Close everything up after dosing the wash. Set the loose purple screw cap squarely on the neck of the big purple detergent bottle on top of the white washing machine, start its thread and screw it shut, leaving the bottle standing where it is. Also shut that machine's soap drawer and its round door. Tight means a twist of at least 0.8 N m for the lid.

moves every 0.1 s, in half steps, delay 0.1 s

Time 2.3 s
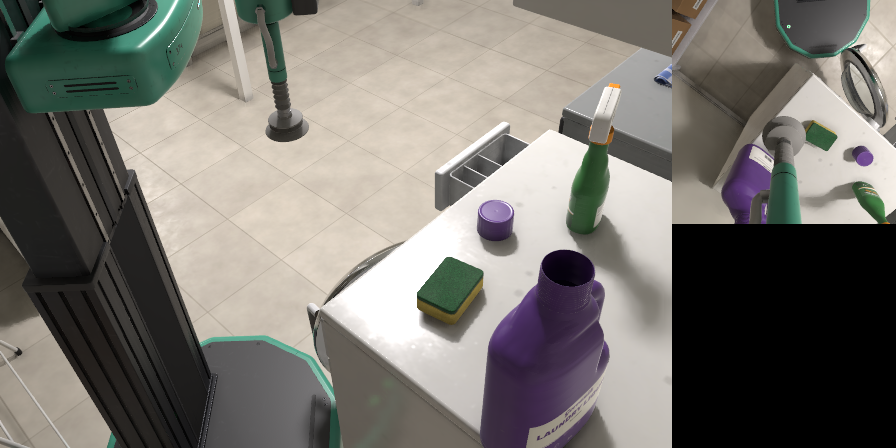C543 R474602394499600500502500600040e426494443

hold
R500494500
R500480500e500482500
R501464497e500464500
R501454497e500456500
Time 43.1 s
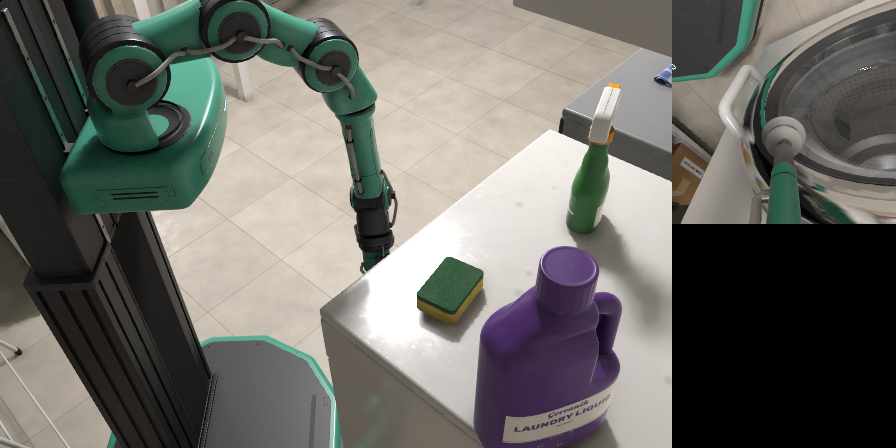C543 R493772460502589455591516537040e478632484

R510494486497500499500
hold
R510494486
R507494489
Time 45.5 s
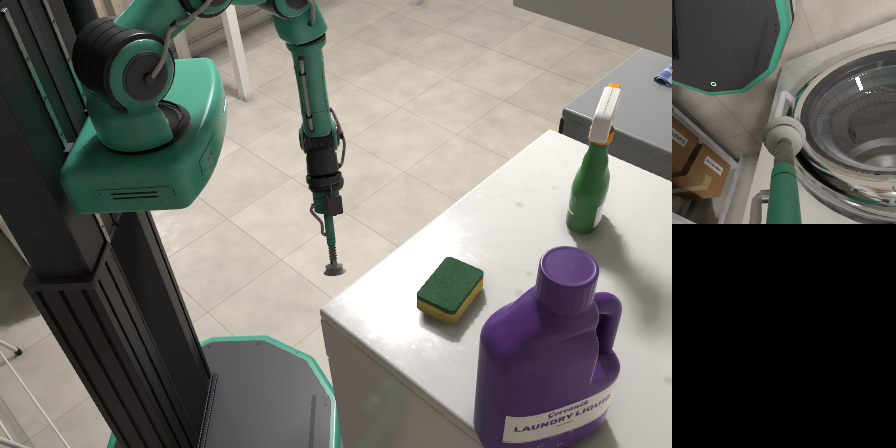C543 R470753483502589454591516537040e463612507

hold
hold
hold
hold
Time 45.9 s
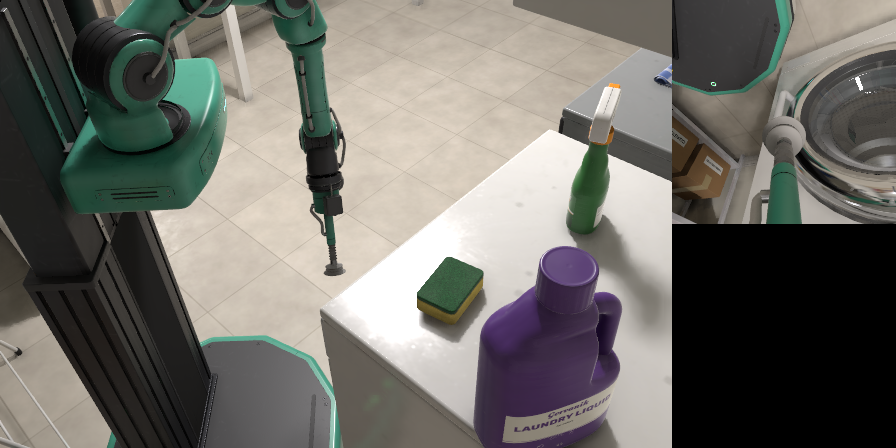C543 R470753483502589454591516537040e463612507

done
